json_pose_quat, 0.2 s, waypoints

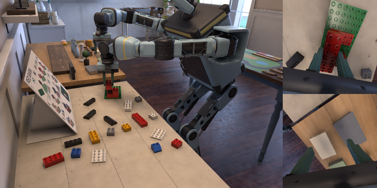R 559 -304 179, 1 0 -100, 95 -32 0, 77. L 612 -32 74, 0 0 -100, -95 30 0, 30. Base. Camera 937 1053 561, -39 -81 -44, -90 43 3
{"right": {"position": [0.559, -0.304, 0.179], "rotation": [0.000, -0.813, -0.582, -0.004], "gripper": 0.077}, "left": {"position": [0.612, -0.032, 0.074], "rotation": [0.001, 0.592, -0.806, 0.002], "gripper": 0.030}, "base": [0.000, 0.000, 0.000]}

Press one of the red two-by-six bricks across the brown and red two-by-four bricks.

{"left": {"rotation": [-0.002, 0.591, -0.807, 0.002], "gripper": 0.000}}
